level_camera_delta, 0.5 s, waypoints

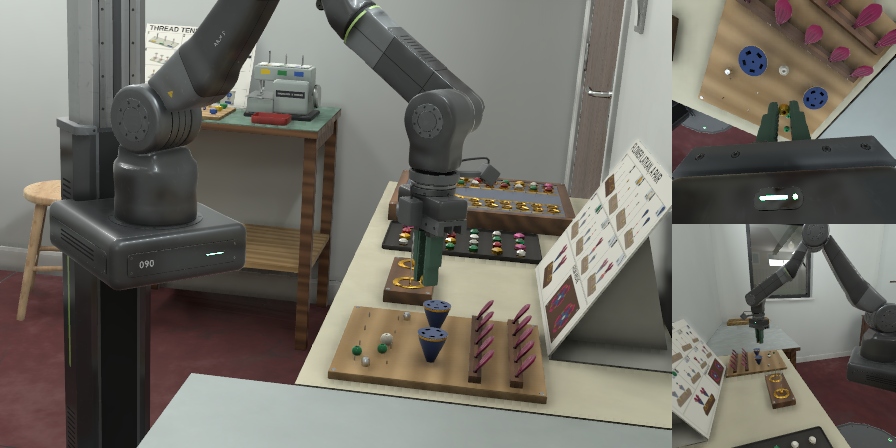R 152 430 1293, 0 100 -1, 46 -1 -89, 14. Base. Camera 538, 2 27 96, 100 -6 0

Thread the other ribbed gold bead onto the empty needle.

R502476651501545500487 B500500500
